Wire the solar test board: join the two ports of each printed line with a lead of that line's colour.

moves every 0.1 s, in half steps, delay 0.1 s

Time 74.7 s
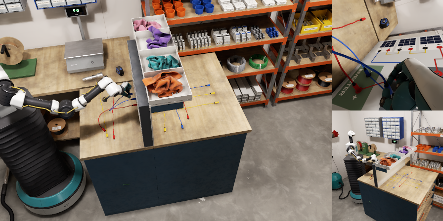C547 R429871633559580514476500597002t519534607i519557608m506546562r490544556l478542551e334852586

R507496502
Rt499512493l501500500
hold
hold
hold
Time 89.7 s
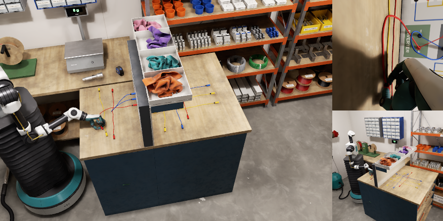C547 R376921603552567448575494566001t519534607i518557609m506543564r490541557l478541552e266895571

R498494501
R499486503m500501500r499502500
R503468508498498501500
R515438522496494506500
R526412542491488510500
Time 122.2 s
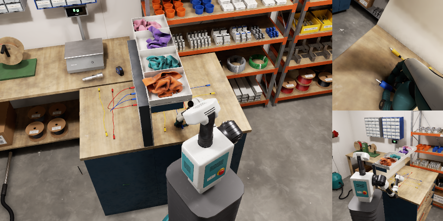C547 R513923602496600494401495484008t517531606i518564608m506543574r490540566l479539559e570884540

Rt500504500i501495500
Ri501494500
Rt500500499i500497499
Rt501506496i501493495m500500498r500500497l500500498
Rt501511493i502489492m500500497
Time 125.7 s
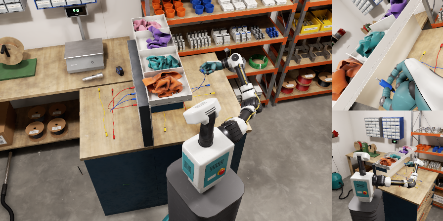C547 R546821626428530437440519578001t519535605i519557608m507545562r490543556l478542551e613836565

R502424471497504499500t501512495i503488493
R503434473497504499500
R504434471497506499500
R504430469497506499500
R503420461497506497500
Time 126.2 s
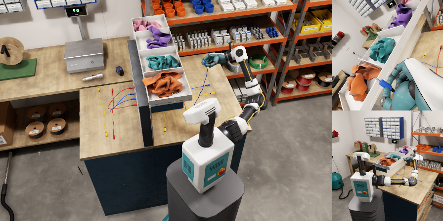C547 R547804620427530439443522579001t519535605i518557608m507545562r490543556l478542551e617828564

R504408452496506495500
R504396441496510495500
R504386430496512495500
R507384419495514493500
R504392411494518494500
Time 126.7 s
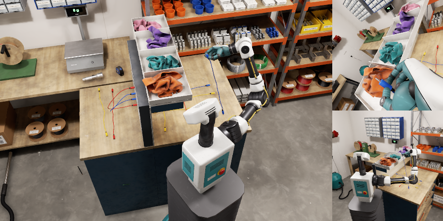C547 R548778606423531445452527583001t519535605i518557608m507545562r490543556l478542551e619820565

R502408406494520494500
R501422402494522494500
R499446411492522495500
R499470426492522496500
R498488441492522496500
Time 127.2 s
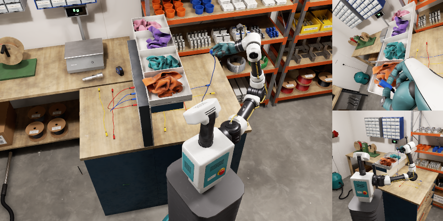C547 R549757583415534459470534589001t519535605i519557608m507545562r490543556l478542551e615811568

R497498452494522496500
R497502469495518498500
R496502482497514499500
R495500493
hold
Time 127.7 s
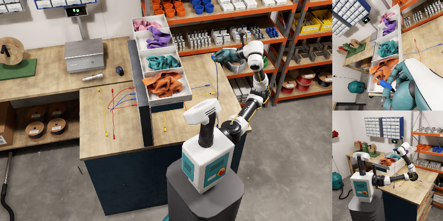C547 R550756573410534473488539591001t519535605i519557608m507545562r490543556l478542551e619808564

hold
Rt501511495i503487492
hold
hold
R493494498
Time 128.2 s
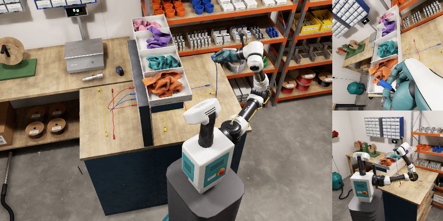C547 R549757573410534474488539592001t519535605i518557608m507545562r490543556l478542551e619808564

hold
hold
hold
hold
hold
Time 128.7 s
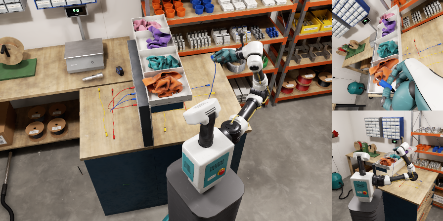C547 R549756573410534474488539592001t519535606i518557608m507545562r490543556l478542551e618808565

hold
hold
hold
hold
hold
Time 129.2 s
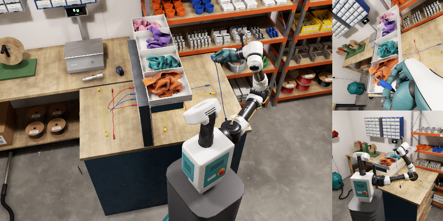C547 R549756573410534474488539592001t519535606i518557608m507545562r490543556l478542551e618808565

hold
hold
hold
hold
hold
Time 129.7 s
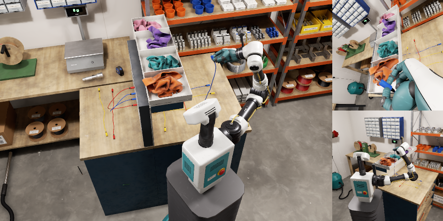C547 R549756573410534474488539592001t519535606i518557608m507545562r490543556l478542551e618808565

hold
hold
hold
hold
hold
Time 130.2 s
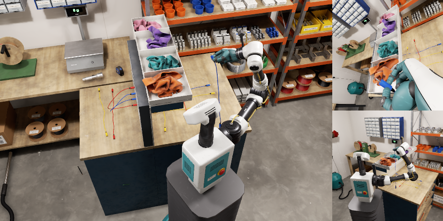C547 R549756573410534474488539592001t519535606i519557608m507545562r490543556l478542551e618808565

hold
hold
Rt500511495i503487491
hold
hold
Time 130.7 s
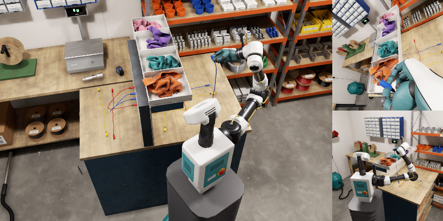C547 R549756573410534474488539592001t518535606i519557608m507545562r490543556l478542551e618808565

hold
hold
hold
hold
hold
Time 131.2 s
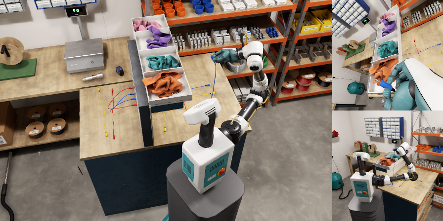C547 R549756573410534474488539592001t517535606i519557607m507545562r490543556l478542551e618808565

hold
hold
hold
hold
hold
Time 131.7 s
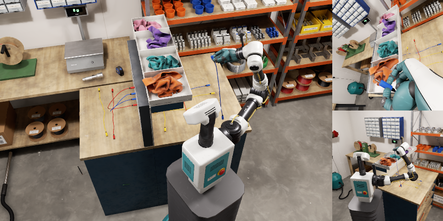C547 R549756573410534474488539592001t517535606i519557607m507545562r490543556l478542551e618808565

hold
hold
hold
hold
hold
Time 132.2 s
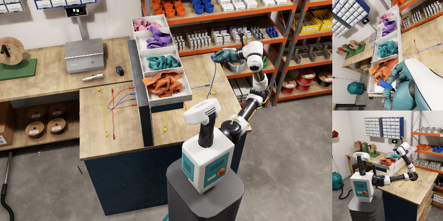C547 R549756573410534474488539592001t517535606i519557607m507545562r490543556l478542551e618808565

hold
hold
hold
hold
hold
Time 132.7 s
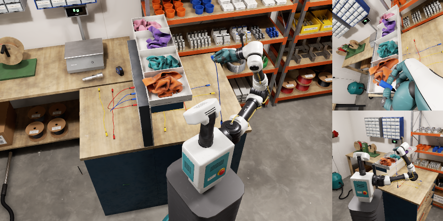C547 R549756573410534474488539592001t517535606i519557607m507545562r490543556l478542551e618808565

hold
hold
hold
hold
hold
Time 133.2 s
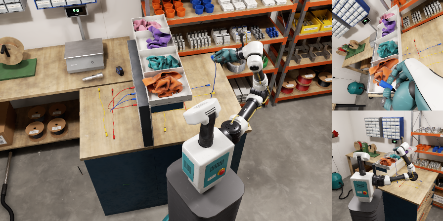C547 R549756573410534474488539592001t517535606i519557607m507545562r490543556l478542551e618808565

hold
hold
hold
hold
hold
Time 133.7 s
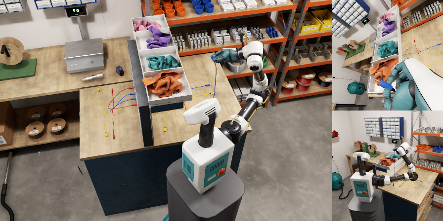C547 R549756573410534474488539592001t517535606i519557607m507545562r490543556l478542551e618808565

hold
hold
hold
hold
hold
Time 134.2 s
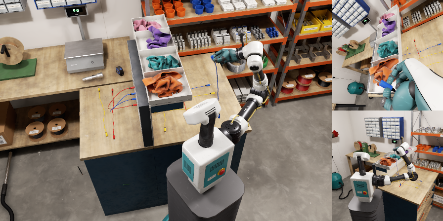C547 R549756573410534474488539592001t517535606i519557607m507545562r490543556l478542551e618808565

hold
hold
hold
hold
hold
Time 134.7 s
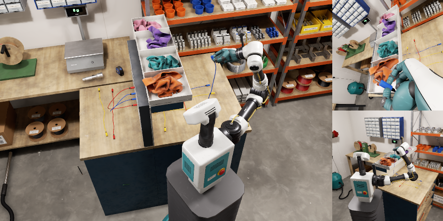C547 R549756573410534474488539592001t517535606i519557607m507545562r490543556l478542551e618808565

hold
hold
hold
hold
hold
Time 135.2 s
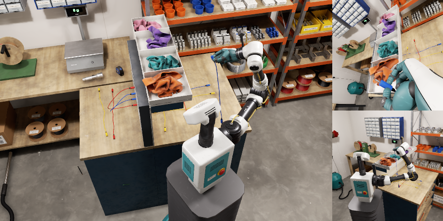C547 R549756573410534474488539592001t517535606i519557607m507545562r490543556l478542551e618808565

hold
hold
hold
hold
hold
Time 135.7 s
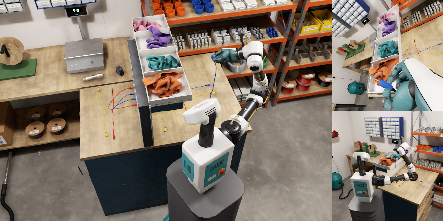C547 R549756573410534474488539592001t517535606i519557607m507545562r490543556l478542551e618808565

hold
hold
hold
B500503499
B501507496
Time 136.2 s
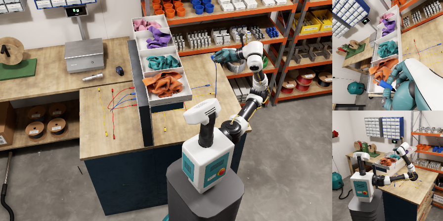C547 R549756573410534474488539592001t517535606i519557607m507545562r490543556l478542551e618808565

B501513493
B502517491
B502522489
B503527487
B503532484
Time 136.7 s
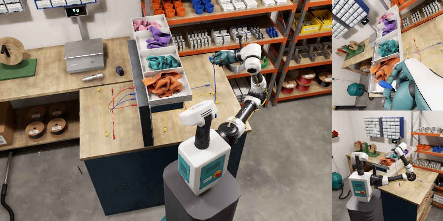C547 R545756569409534476490538592001t517535606i519557607m507545562r490543556l478542551e614808560

B504535482
B504539480
B505544478
B505547475
B506552473
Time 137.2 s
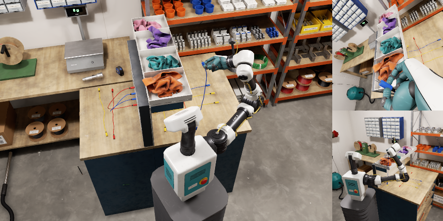C547 R536756561408534482496539592001t517535606i519557607m507545562r490543556l478542551e602808546

B506555472
B507559470
B507562468
B507563468
B508567466
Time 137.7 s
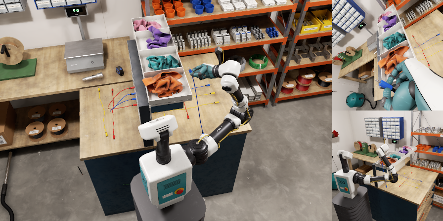C547 R517756546406534492507538592001t517535606i519557607m507545562r490543556l478542551e583808525

B509569464
Rt503512495 B509572463
B509572463
B509575462
B509576461
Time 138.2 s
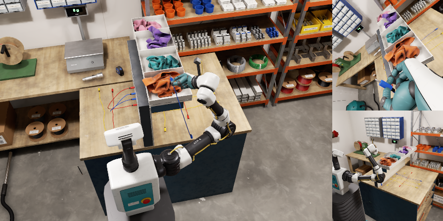C547 R496756533406534503517538591001t518535606i519556607m507545562r490543556l478542551e556808503

B509576461
B510576461
B510577460
B510577460
B509576461
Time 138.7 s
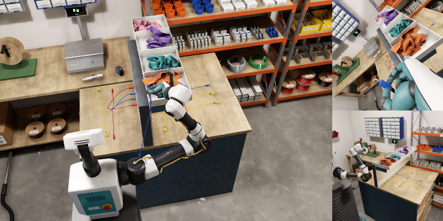C547 R465756520408534518531538587001t518535606i519556607m507545562r490543556l478542551e523808482

B509577461
B509576461
B510575461
B509573462
B509571463
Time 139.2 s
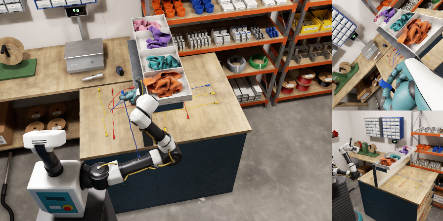C547 R439756513411534530542538582001t518535606i519556607m507545562r490543556l478542551e488808467

R497498503498500501500 B508568465
B508567466
B507565467
B507561469
B507558470
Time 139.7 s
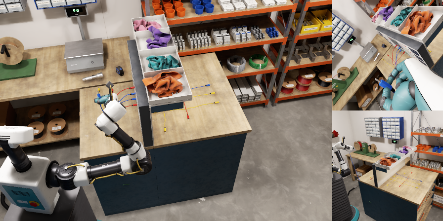C547 R409756510416534542553539575001t518535606i519556607m507545562r490543556l478542551e455808457

B506554472
B506551473
B505547476
B505544478
B504540480
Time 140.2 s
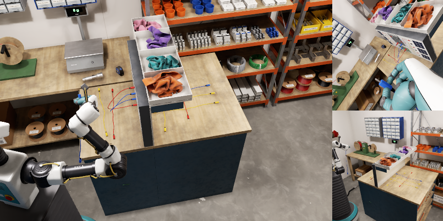C547 R388756510421534550561539569001t518535606i519556607m507545562r490543556l478542551e428808452

B504536482
R497496503 B503531484
B503526486
B502521489
B502517491
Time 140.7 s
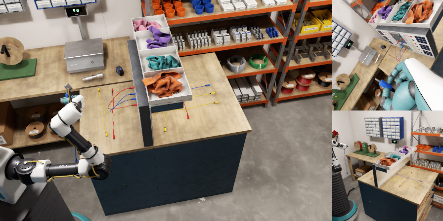C547 R374756512424534555565539565001t518535606i519556607m507545562r490543556l478542551e411808451

B501512494
B501508496
hold
B503503498
Rt501512494 B507507497
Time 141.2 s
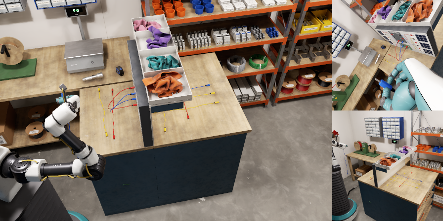C547 R370756512425534557566539564001t518535606i519556607m507545562r490543556l478542551e405808451

B512513495
B518518493
B523523490
B528527488
B532531487
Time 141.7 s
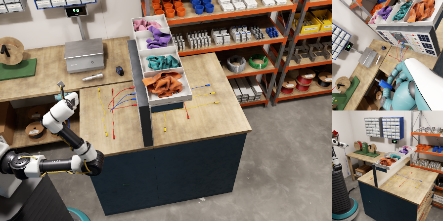C547 R367756519427534559568539562001t518535606i519556607m507545562r490543556l478542551e401808460

B537536485
B540539483
B544542481
B547545480
B549547480
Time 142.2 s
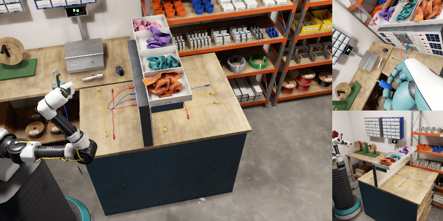C547 R359756539430534563571539558001t518535606i519556607m507545562r490543556l478542551e390808477

B551550479
B552551478
B554552477
B554552477
B554552478
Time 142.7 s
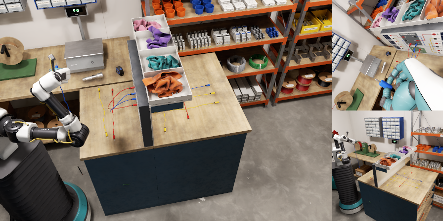C547 R350756567435534568576539552001t518535606i519556607m507545562r490543556l478542551e376808503

B553551478
B552549478
B551548478
B548547480
B545544481
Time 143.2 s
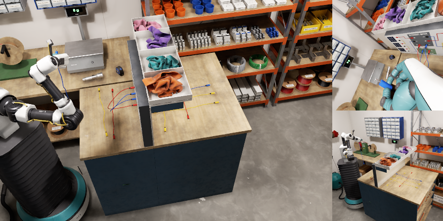C547 R344756597441534573580539546001t518535606i519556607m507545562r490543556l478542551e364808530

B543542482
B539538483
B536535485
B531530487
B526525489
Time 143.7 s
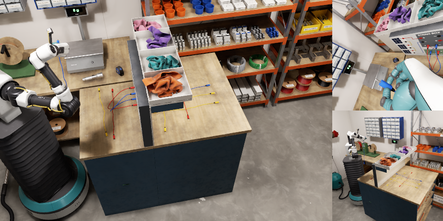C547 R341756621446534577582539541001t518535606i519556607m507545562r490543556l478542551e356808552

B522521491
B517517493
B512512495
B506507497
hold
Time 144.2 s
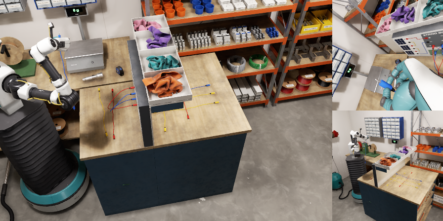C547 R340756633448534578584539538001t518535606i519556607m507545562r490543556l478542551e352808563

hold
hold
hold
hold
hold
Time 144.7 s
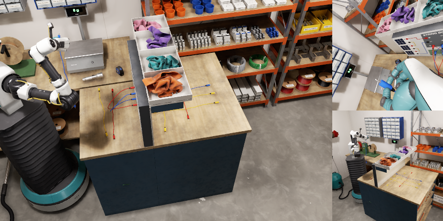C547 R340756632448534579584539538001t518535606i519556607m507545562r490543556l478542551e352808564

hold
hold
hold
hold
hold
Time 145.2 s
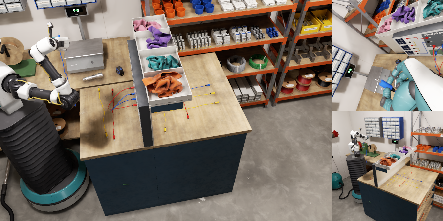C547 R339756633448534578584539538001t518535606i519556607m507545562r490543556l478542551e352808564

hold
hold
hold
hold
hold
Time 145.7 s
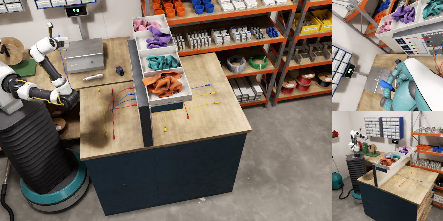C547 R339756633448534578584539538001t518535606i519556607m507545562r490543556l478542551e352808564

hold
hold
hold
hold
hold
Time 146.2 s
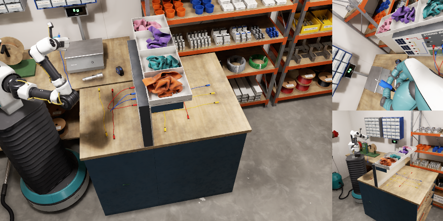C547 R339756633448534578584539538001t518535606i519556607m507545562r490543556l478542551e352808564

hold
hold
R503494508502506495500
R512492515504512488500
R529488528508520480500
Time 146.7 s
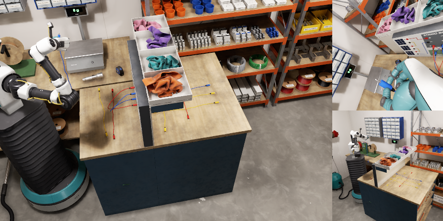C547 R340756633450534579585538537001t518535606i519556607m507545562r490543556l478542551e352808564

R548488538511526477500
R570490545509532473500
R585494548509534471500
R590500544507536472500
R594506536507538472500
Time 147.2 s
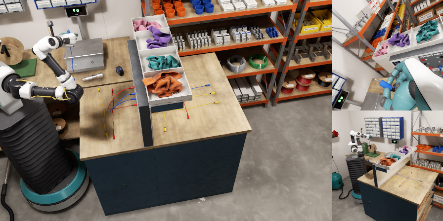C547 R355755642477535591597516518001t518535606i519556607m507545562r490543556l478542551e357812580

R594514523505542473500
R594524513503544473500
R590536495501550472500
R584550478498556471500
R566564459494560472500
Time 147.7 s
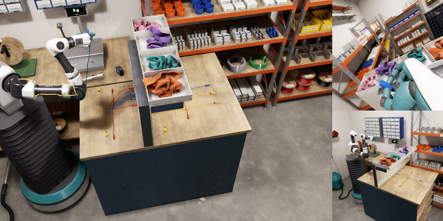C547 R382760647520532592598492481001t518535606i519556607m507545562r490543556l478542551e356827599

R545576443491562476500
R516580428488566479500
R490584421488566483500
R468580422486564490500
R453570428485558495500
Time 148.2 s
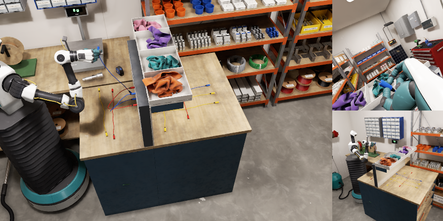C547 R394781630572529563570471435001t518535606i519556607m507545562r490543556l478542551e348850592

R442560440485554499500
R436552447484554502500
R439540461484548504500
R445528471486544503500
R455520482487540505500
